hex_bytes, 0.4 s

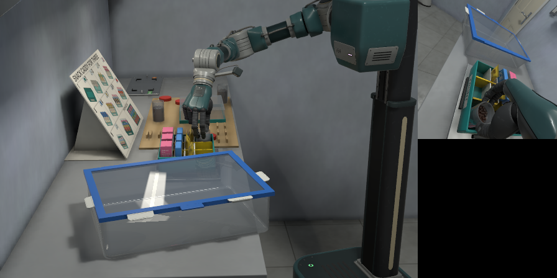R -26 558 1659, 1 100 1, -30 1 -95, 37, tips 15 18 124, 24 70 125, 6 71 126, -11 42 56, -22 41 51. Base. Camera 644, -1 33 94, 100 2 0

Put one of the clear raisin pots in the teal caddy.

8008008008008008009FC7F574C81A80A85980F801865819800800800800800800800800800
